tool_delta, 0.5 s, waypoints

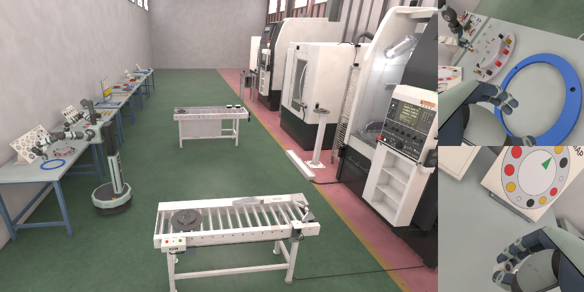R -2107 1374 3184, 0 100 -1, -93 1 38, 9, tips 13 27 104, 21 47 106, 5 50 105, -9 34 51. L -1943 1338 2536, 1 100 1, 12 1 -99, 41, tips 13 -12 104, 20 -66 105, 5 -67 105, -8 -34 56. Base. Camera 2307, 1 41 91, 100 -1 0

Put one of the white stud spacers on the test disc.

R533390490499499578491t502515495i498491497m500493497r500501497 L500502501500500500501t500500500i500500500m500500500r500500500 B500500500
